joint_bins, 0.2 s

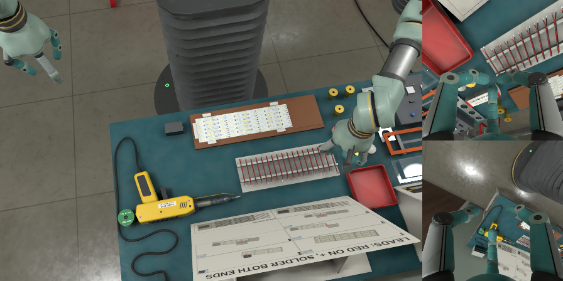R joints -5 126 8 116 -83 91 90, 349 -410 291, 0 0 -100, 0 100 0, 54, tips 0 -35 146, 30 17 147, -30 17 147. L joints 92 35 -106 76 -112 91 -77, 585 248 59, -1 0 -100, -1 -100 0, 15, tips 0 17 133, 13 -7 133, -13 -7 133. Torso joints 339. Base. Camera 859 -129 951, -38 5 -92, 18 98 -2

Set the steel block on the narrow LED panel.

128 128 128 128 128 128 128 97 128 128 128 128 128 128 128 128 128 128 128 128 128 128 128 128 17 128 126 128 126 129 127 130 129 127 128 128 128 128
